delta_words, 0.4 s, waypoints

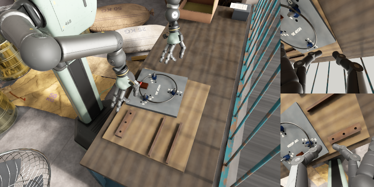R -85 756 589, 18 98 -12, -73 5 -68, 26, tips 0 -22 145, 23 103 129, 0 21 147, -23 101 131. L 171 760 865, 16 91 -38, 83 9 55, 26, tips 0 23 145, 23 -102 130, 0 -21 147, -23 -102 130. Base. Camera 929, -4 78 62, 100 6 0

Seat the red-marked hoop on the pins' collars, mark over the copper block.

done
